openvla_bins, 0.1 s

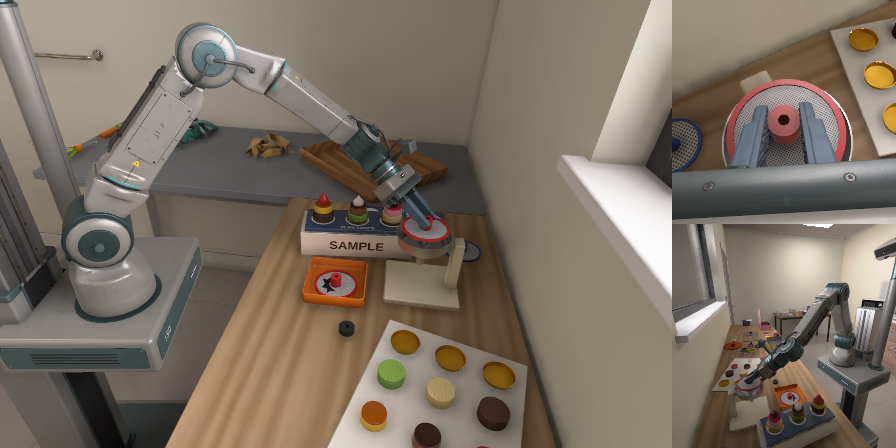R 197 -10 903, 65 76 -2, -54 44 -72, 24. Base. Camera 656, 3 -85 -53

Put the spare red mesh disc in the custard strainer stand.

128 131 130 128 128 128 0 128 128 128
